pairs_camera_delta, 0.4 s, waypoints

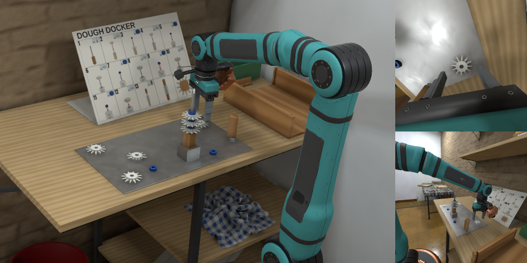R 12 -63 2104, -9 88 47, -45 -46 77, 72. Camera 1820, 8 -88 -48

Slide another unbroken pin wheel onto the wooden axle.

position x=-3 y=+32 z=+19 rotation rx=+0.1 ry=+0.4 rz=+0.2
